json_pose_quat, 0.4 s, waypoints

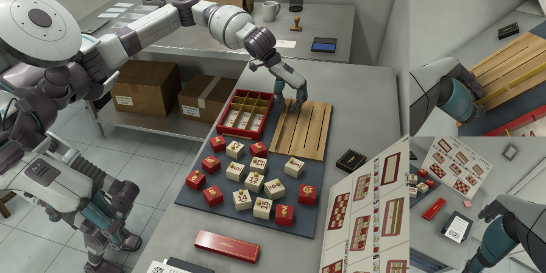R 590 -416 284, -1 0 -100, 100 0 -1, 119, tips 21 -14 152, 30 130 154, 6 130 155. L 820 364 41, -1 -1 -100, -100 -1 1, 15, tips 22 -41 153, 33 -76 155, 9 -76 155. Base. Camera 957 -644 765, -33 69 -65, 93 36 -9
{"right": {"position": [0.590, -0.416, 0.284], "rotation": [0.004, -0.707, -0.707, 0.004], "gripper": 0.119, "thumb": [0.021, -0.014, 0.152], "index": [0.030, 0.130, 0.154], "middle": [0.006, 0.130, 0.155]}, "left": {"position": [0.820, 0.364, 0.041], "rotation": [0.006, 0.711, -0.703, 0.001], "gripper": 0.015, "thumb": [0.022, -0.041, 0.153], "index": [0.033, -0.076, 0.155], "middle": [0.009, -0.076, 0.155]}, "base": [0.000, 0.000, 0.000]}

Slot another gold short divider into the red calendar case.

{"right": {"rotation": [0.000, -0.707, -0.707, 0.000]}, "left": {"rotation": [0.007, 0.715, -0.699, -0.001], "gripper": 0.003, "thumb": [0.022, -0.046, 0.153], "index": [0.033, -0.068, 0.155], "middle": [0.009, -0.068, 0.154]}, "base": [0.001, 0.001, 0.000]}
